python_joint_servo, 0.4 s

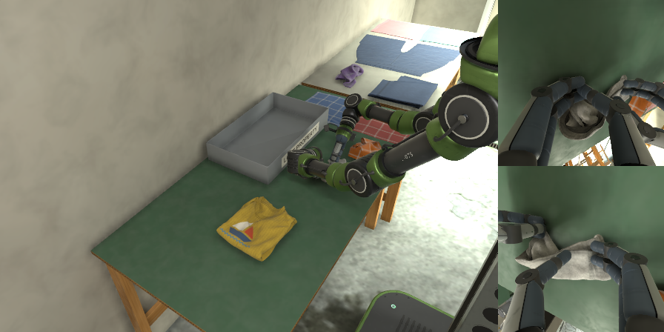R joints 19 19 63 56 -107 58, 548 -238 28, 9 36 -93, 24 -91 -33, 28, tips 0 -23 146, 12 22 147, -12 21 146. L joints -22 30 40 75 -63 77, 571 -145 15, 0 -47 -88, 0 -88 47, 0, tips 0 3 144, 12 -3 145, -12 1 145. Torso joints 698. Base. Camera 53 947 1004, 49 -61 -62, -80 -59 -4
right.servo_j([0.338, 0.330, 1.098, 0.969, -1.864, 1.020])
right.gripper.move(0.028)
right.move_thumb(0.000, -0.023, 0.146)
right.move_index(0.012, 0.022, 0.147)
right.move_middle(-0.012, 0.021, 0.146)
left.servo_j([-0.385, 0.522, 0.693, 1.310, -1.092, 1.352])
left.gripper.move(0.000)
left.move_thumb(0.000, 0.003, 0.144)
left.move_index(0.012, -0.003, 0.145)
left.move_middle(-0.012, 0.001, 0.145)
torso.move(0.698)
base.move(0.000, 0.000, 0.000)

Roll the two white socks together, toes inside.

right.servo_j([0.306, 0.406, 0.978, 0.950, -1.858, 0.965])
right.gripper.move(0.032)
right.move_thumb(0.000, -0.024, 0.145)
right.move_index(0.012, 0.023, 0.147)
right.move_middle(-0.012, 0.030, 0.149)
left.servo_j([-0.387, 0.527, 0.677, 1.314, -1.087, 1.342])
left.move_thumb(0.000, -0.007, 0.139)
left.move_index(0.012, 0.003, 0.142)
left.move_middle(-0.012, 0.008, 0.141)
